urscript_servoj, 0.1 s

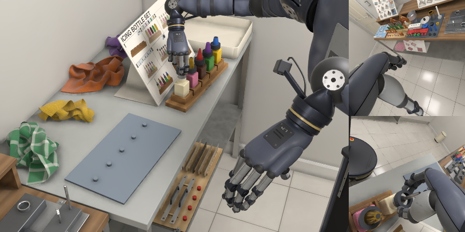R joints -36 57 43 74 100 -96 -107, 238 -602 158, 0 0 -100, 33 94 0, 35, tips 15 21 124, 24 71 125, 6 72 125, -10 43 56, -22 42 51. L joints 79 53 -58 124 63 -97 61, 498 201 437, 0 0 -100, -100 0 0, 96, tips 15 12 123, 21 -106 124, 4 -106 125, -13 -107 122, -28 -104 102. Torso joints 887. Camera 856 610 997, -34 -71 -62, -90 44 0
servoj([-0.6353, 0.9921, 0.7466, 1.2869, 1.7399, -1.6682, -1.8693]) # right
rq_move(161) # right
set_thumb([0.015, 0.021, 0.124]) # right
set_index([0.024, 0.071, 0.125]) # right
set_middle([0.006, 0.072, 0.125]) # right
set_ring([-0.010, 0.043, 0.056]) # right
set_little([-0.022, 0.042, 0.051]) # right
servoj([1.3806, 0.9245, -1.0108, 2.1619, 1.0972, -1.6992, 1.0671]) # left
rq_move(0) # left
set_thumb([0.015, 0.012, 0.123]) # left
set_index([0.021, -0.106, 0.124]) # left
set_middle([0.004, -0.106, 0.125]) # left
set_ring([-0.013, -0.107, 0.122]) # left
set_little([-0.028, -0.104, 0.102]) # left
set_torso([0.887])

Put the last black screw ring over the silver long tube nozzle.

servoj([-0.5912, 1.0081, 0.6579, 1.2307, 1.7371, -1.6581, -1.9551]) # right
rq_move(200) # right
set_thumb([0.016, 0.035, 0.122]) # right
set_index([0.023, 0.063, 0.123]) # right
set_middle([0.006, 0.065, 0.123]) # right
set_little([-0.021, 0.041, 0.051]) # right
servoj([1.3819, 0.9243, -1.0098, 2.1618, 1.0990, -1.7006, 1.0669]) # left
